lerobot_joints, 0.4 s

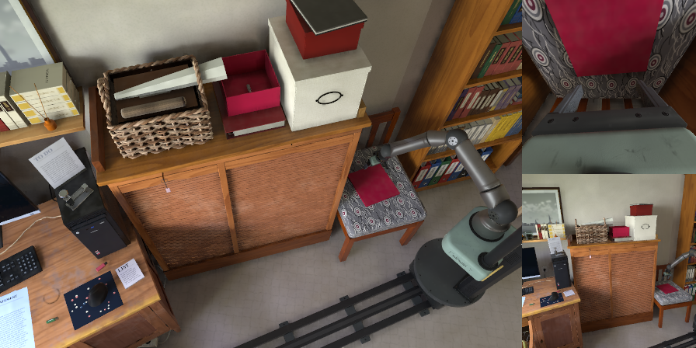R joints 13 66 29 82 -64 35 67, 693 33 604, 27 -10 -96, 30 95 -1, 100. Torso joints 390. Base. Camera 57 1363 2602, 43 -33 -84, -63 -78 -2
{"j1.pos": 13.2, "j2.pos": 66.3, "j3.pos": 29.2, "j4.pos": 81.8, "j5.pos": -64.0, "j6.pos": 34.7, "j7.pos": 67.5, "grip.pos": 91, "t1.pos": 390.1, "forward.pos": 0.0, "left.pos": 0.0, "turn_left.pos": 0.0}

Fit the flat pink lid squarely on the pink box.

{"j1.pos": 5.6, "j2.pos": 76.4, "j3.pos": 19.4, "j4.pos": 67.6, "j5.pos": -70.6, "j6.pos": 28.3, "j7.pos": 80.0, "grip.pos": 91, "t1.pos": 390.4, "forward.pos": 0.0, "left.pos": 0.2, "turn_left.pos": 0.0}
